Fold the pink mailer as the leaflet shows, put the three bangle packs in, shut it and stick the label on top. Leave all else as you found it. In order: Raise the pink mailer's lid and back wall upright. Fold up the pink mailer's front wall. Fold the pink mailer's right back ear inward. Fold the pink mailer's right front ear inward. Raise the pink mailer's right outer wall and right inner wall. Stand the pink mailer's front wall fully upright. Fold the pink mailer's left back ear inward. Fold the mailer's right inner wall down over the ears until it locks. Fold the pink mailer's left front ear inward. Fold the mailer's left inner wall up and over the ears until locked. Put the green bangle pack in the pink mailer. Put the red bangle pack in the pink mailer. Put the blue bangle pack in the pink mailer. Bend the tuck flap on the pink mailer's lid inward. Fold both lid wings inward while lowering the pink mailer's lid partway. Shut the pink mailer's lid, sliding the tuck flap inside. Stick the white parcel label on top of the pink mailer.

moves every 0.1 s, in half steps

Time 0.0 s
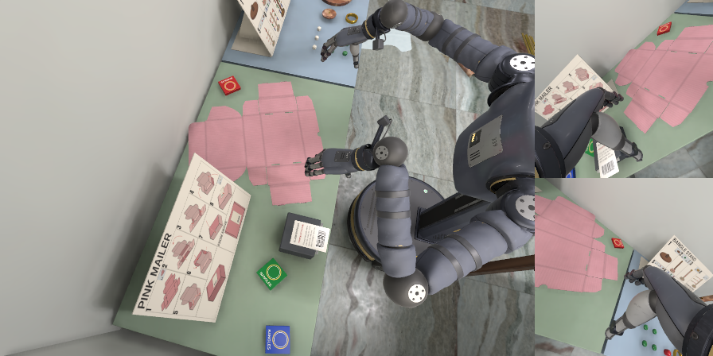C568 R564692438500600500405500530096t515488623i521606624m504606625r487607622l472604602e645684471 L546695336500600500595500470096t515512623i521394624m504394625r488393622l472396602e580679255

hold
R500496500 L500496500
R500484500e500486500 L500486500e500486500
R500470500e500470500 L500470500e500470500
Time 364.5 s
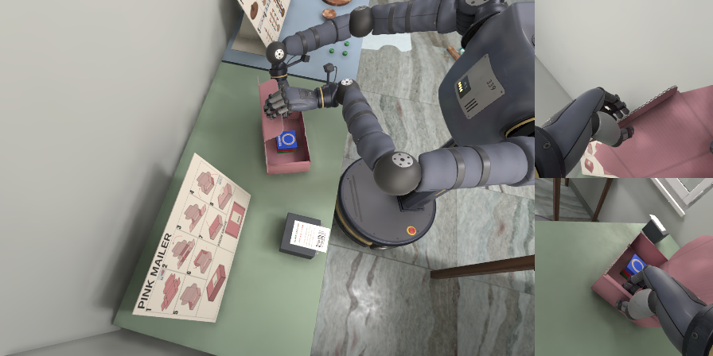C568 R518733415500600500523500403004t515537624i520557625m503555625r487553622l472554609e581675466 L505685381433574493574567508025t516472624i522432625m504433625r487433622l472433609e570643310

Lr500498500
hold
hold
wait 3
Rt500512496i500494498m501496498r501497499 L531486495t500503500i500498500m500497500r500498500l500497500
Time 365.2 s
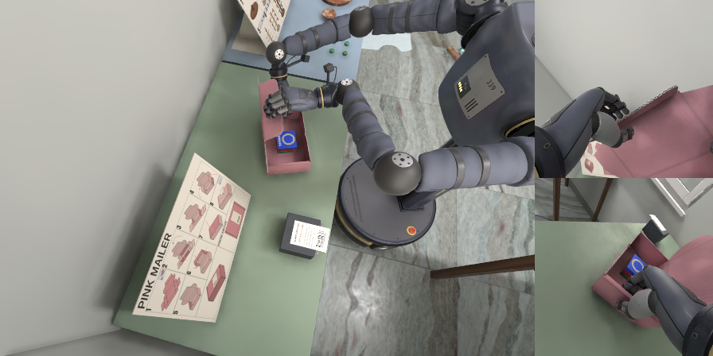C568 R518733415500600500523500403004t515537624i520557625m503555625r487553622l472554609e581675466 L505685381433574493574567508026t515473624i521432625m504433625r487432622l472430609e570643310

Rt500501500i500499500m500499500r500499500 L557474488503502499500e502482473
Rt500499500i500502500m500502500r500502500l500502500 L556474466511504493500e507482446
R501498498t500498500i500503500m500503500r500503500l500503500 L543484444519506484500e516490412
R501486498t500497500i500504500m500504500r500505500l500505500 L525496428525508478500e526496394
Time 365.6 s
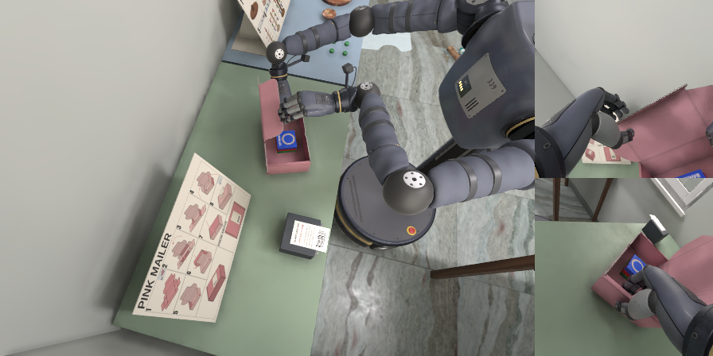C568 R518733415500600500523500403010t515534625i520560625m503558625r487556622l472556609e581675465 L517680373439580503579560511031t515476624i522430625m504430625r487430622l472427609e572640298

R498470499500502500500t500492499i500508500m500508500r500511500l500509500 L511502420527510479500e538496387
R500464500498504499500t500489499i500510500m500511500r501509499l500513500 L506504420527510479500e549502385
R501464503497506498500i500507500r501509500l500510500 L506506420527510479500e557502394
R498466503495516492500t500496500m501505500r500507500l500508500 L506508420527510479500
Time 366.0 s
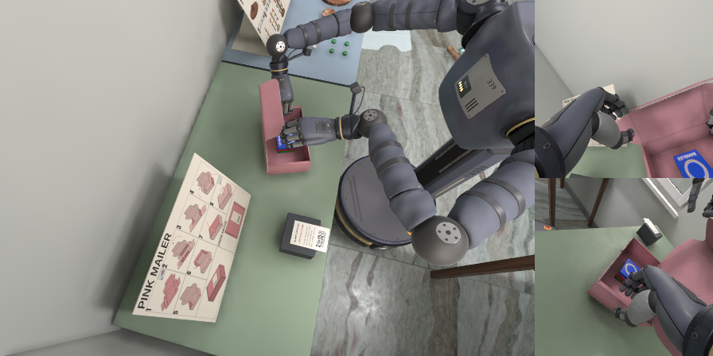C568 R518725415502600499518498402031t515524624i521570625m503569625r488567622l472569609e581673468 L519681356454585525589544516031t515476624i522430625m504430625r487430622l472427609e582640274

R495466504491528488500 L504508420527510479500
R496468507489532487500r500502500 L494516424525510478500
R494468513489532487500 L481522430527510479500
R492472516490532485500 L466530440527508479500
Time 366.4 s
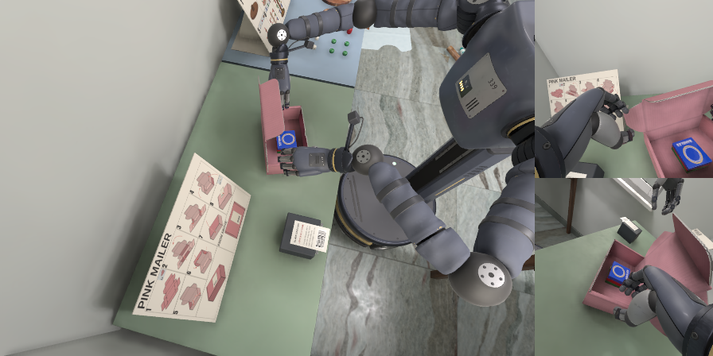C568 R517718417511599490494490401031t515524624i521570625m504570625r487570622l472572609e583672472 L518686341470584545595525516031t515476624i522430625m504430625r487430622l472427609e597641256

R489474522490532485500 L453538450527508479500e517492484
R488478523489530487500e503506514 L447542456527510479500e500486500
R489480526489528487500e513494522 L448538462524510480500
R492484521492524490500 L459528471518508485500
